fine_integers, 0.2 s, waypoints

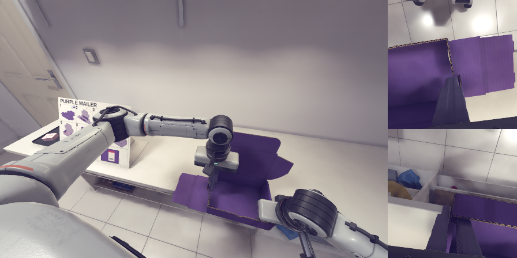R 412 -121 27, 30 -2 -95, -20 98 -8, 13. L 416 92 82, 0 0 -100, -19 98 0, 0. Base. Head 26 38. Camera 148 38 551, 71 35 -62, 44 -90 0
41227,-12146,2740,-3053,28251,-691,1283,41643,9182,8157,3061,-31262,33,0,0,0,0,4543,6649

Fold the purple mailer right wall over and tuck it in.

41226,-12165,2717,-3058,28244,-746,1230,41599,9271,6957,3067,-31270,21,0,-8,2,3,4538,6648
